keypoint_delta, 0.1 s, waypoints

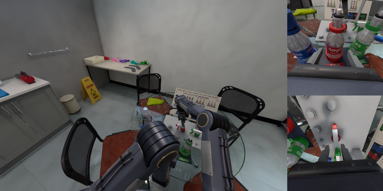R 331 647 518, 26 95 -18, 45 5 89, 35. L 174 668 325, 42 47 78, 88 0 -48, 76. Base. Camera 759, 0 57 82, 100 0 0

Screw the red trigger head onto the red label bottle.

R501505500501500501501500501 L498499500501503497502502499 B500500500
